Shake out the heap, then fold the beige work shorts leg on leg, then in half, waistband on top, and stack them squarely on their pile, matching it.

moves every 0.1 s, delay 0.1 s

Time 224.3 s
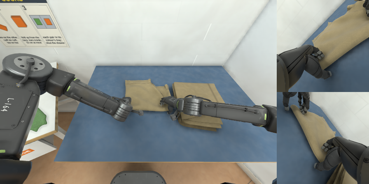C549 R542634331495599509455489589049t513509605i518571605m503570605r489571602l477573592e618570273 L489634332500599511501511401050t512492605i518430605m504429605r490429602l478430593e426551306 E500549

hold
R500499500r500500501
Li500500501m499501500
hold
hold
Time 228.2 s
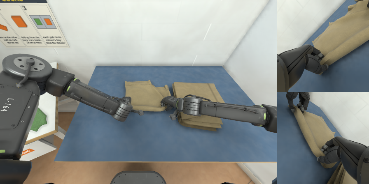C549 R541634331495599510455489589014t513529606i517557606m503554605r488544604l476542592e618570273 L489634333500599511501511401007t513468603i518448605m503449605r489452602l477426592e426552306 E500549

Rt502525489i500488496m501493497l501509500 L499502499r500501500l500501500
Rt505539477i500478492m501487495r501503498 Lt505468479i501523490m500511495r500502500
Rt506542469i499475489m501485493 Li502524489m500512494
Rt505538471m500485494r501493497 Lt505468478r500503499l500501500
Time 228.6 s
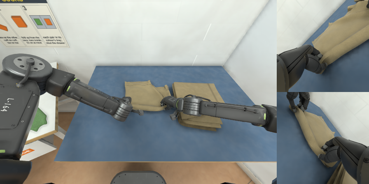C549 R541634331495599510455489589004t515537604i519554605m504554605r489550603l477549592e618570273 L489634333500599511501511401004t514465602i516447605m504449605r489451603l476428592e426552306 E500549

Rt505537472r501493497 Li500525489m500513494
R500502499i497477490
R499502499m501487495 Lt505467478l501501500
L499502499t504467477r501503500
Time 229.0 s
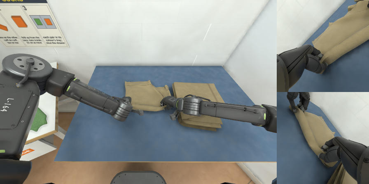C549 R541633331495599510455489589003t515538603i518554605m502552605r490547601l477550592e618570273 L489634333500599511501511401004t515465602i518448605m502450604r489452602l476429592e426552306 E500549

Li499525488
R499502499
R498502499
hold
R498503499 Lr500502499
